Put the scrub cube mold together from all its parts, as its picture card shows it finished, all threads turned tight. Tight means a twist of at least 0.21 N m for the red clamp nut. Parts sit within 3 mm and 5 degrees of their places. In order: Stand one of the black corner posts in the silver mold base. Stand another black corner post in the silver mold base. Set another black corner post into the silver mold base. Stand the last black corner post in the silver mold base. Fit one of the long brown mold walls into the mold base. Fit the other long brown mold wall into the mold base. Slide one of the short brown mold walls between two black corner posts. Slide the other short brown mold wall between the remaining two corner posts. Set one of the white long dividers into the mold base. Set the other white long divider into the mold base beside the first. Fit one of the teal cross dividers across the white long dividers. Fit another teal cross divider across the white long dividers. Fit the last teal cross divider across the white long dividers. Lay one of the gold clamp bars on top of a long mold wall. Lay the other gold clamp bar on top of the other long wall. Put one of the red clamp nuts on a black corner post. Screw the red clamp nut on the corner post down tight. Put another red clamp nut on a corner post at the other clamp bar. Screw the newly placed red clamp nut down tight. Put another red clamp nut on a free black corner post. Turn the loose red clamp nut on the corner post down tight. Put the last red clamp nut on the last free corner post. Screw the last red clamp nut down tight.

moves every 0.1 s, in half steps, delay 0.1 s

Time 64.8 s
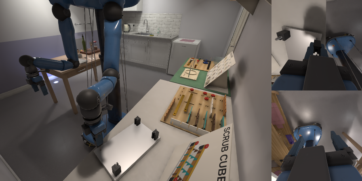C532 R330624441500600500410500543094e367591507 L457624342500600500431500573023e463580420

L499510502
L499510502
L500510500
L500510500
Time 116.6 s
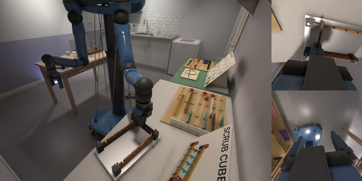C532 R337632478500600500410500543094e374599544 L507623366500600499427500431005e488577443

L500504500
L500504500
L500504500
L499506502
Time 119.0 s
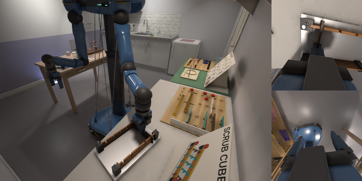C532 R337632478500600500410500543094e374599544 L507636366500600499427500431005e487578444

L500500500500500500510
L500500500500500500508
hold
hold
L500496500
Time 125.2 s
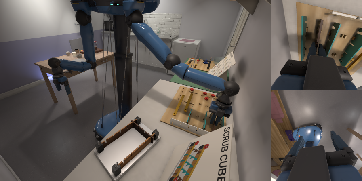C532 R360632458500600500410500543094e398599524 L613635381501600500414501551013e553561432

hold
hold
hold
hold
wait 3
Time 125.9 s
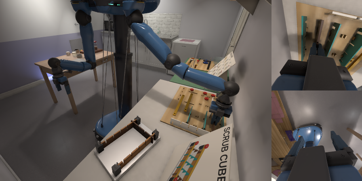C532 R360632458500600500410500543094e398599524 L613635381501600500414501551006e553561432

hold
hold
hold
L498482501
L498462501
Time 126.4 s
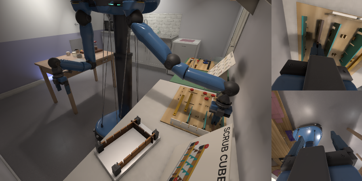C532 R360632458500600500410500543094e398599524 L613635381501600500414501551005e553561432

L492444500
L484432498
L466438497
L446450493
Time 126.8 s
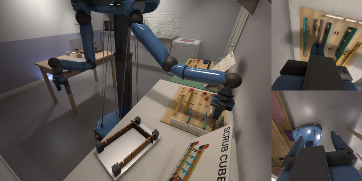C532 R360632458500600500410500543094e398599524 L610622381501600499414501551005e550565433

L422466490
L408476488501500502500
L416486489
L434494490
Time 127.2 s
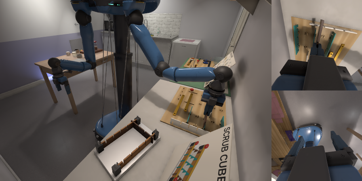C532 R360632458500600500410500543094e398599524 L593615379501600500414501551005e540574435

L449500490
L454502487
L438500476
L421500465500498500500
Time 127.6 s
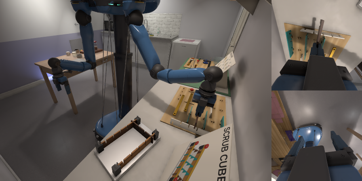C532 R360632458500600500410500543094e398599524 L581615376500600500414500551005e533578435

L409500455500492500500
L403500452499484502500
L404500450499472502500
L404500450500458500500
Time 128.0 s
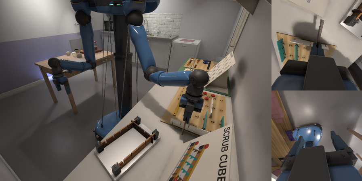C532 R360632458500600500410500543094e398599524 L561615366500600500410500543005e524581433

L405500448500452500500
L406500449499452502500
L406500449499450502500
L406500449499450502500
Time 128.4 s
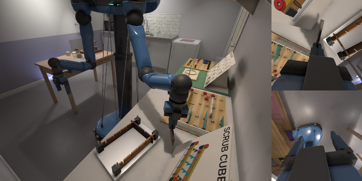C532 R360632458500600500410500543094e398599524 L540615355500600500400500509005e516580428

L405498446500450500500
L405498446500452500500
L405500448499452502500
L407500447498450501500
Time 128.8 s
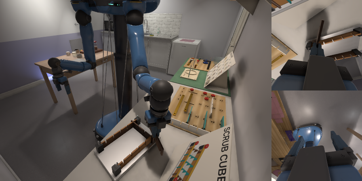C532 R360632458500600500410500543094e398599524 L518615343500600501404500472005e507576420

L407498447498450499500
L408500449500452500500
L417506454499460502500
L434512463499472502500
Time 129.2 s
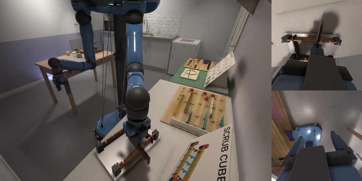C532 R360632458500600500410500543094e398599524 L498616332500600501421500439005e498568412

L457518475500484500500
L479520488
L493514496498500501500
hold
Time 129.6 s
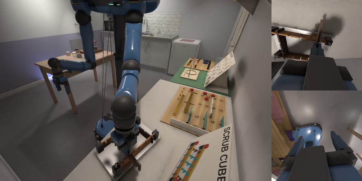C532 R360632458500600500410500543094e398599524 L489620327500600501427500431005e493562406

hold
L500498500
hold
B499491500
B498478500
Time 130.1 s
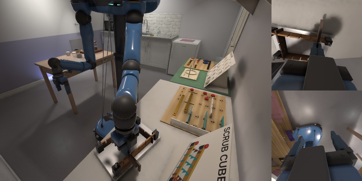C532 R360632458500600500410500543094e398599524 L489620327499600500427499431005e493562407

B497466500
B497462499
B498466499
B499480499
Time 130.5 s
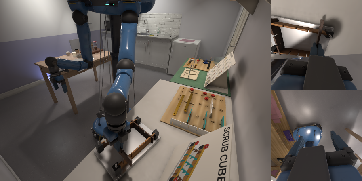C532 R352632463499600500410499543094e387599531 L481620332499600500427499431005e482562413

hold
hold
hold
hold
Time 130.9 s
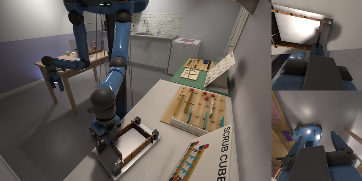C532 R344633468500600499410500544094e382599533 L473620336500600500427500432005e477562416

hold
hold
hold
hold
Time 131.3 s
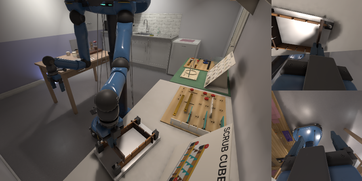C532 R344632467500600500410500544094e383599533 L474620336499600500427499432005e478562415

hold
hold
L504500501
L506498502
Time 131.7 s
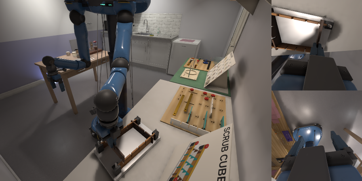C532 R345632467500600500410500544094e382599533 L474620335499600500427499432005e478562416

L506500502500498500500
L506500500
hold
L504500499
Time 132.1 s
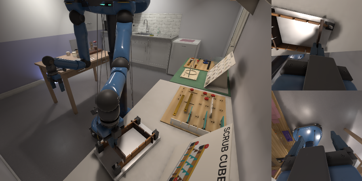C532 R344632467500600500410500544094e382599533 L475620336499600500428499431005e478562415

hold
hold
hold
hold
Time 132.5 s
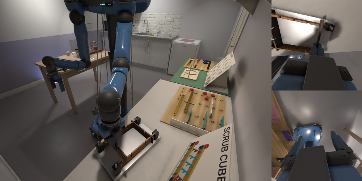C532 R345632467500600500410500544094e382599533 L476620335499600500428499431005e479562415

L498500499
L498500501
hold
hold
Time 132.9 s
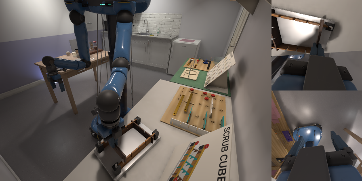C532 R345632467500600500410500544094e382599533 L475620336499600500428499431005e478562415

hold
L498502499
L498506501501502498500
L495506503
L498506501
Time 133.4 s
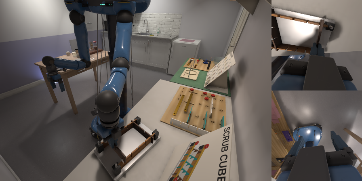C532 R345632467500600500410500544094e382599533 L475621336500600500427500432005e478562415

L500504500
L500504500
L499506502
L499508502
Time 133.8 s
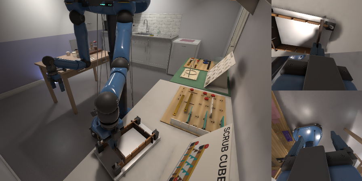C532 R345632467500600500410500544094e382599533 L475623336500600500427500432005e478562415

L500508500
L500510500
L500510500
L500510500
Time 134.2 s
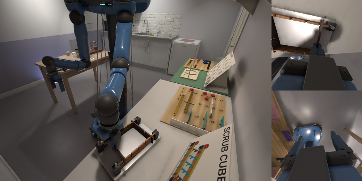C532 R345632467500600500410500544094e382599533 L475625336500600500427500432005e478562416

L500508500
L500510500
L500510500
L500510500
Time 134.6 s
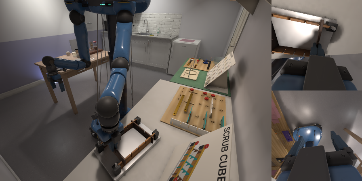C532 R345632467500600500410500544094e382599533 L475627336500600500427500432005e478562415

L500510500
L501510502
L499510502
L500510500
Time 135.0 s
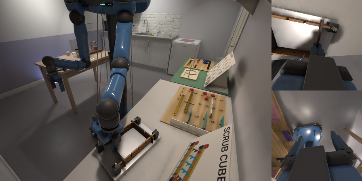C532 R345632467500600500410500544094e382599533 L475629336500600500427500432005e478562415

L500510500
L500510500
L500510500
L500508500
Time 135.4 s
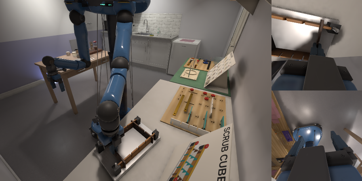C532 R345632467500600500410500544094e382599533 L475632336500600500427500432005e478561415

L499506502
L500502500
hold
hold
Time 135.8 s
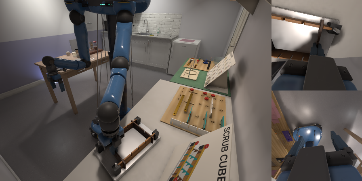C532 R345632467500600500410500544094e382599533 L475633336500600500427500432005e478561414

hold
hold
hold
L502502501
hold
hold
L500502500500500500510
L500502500500500500508
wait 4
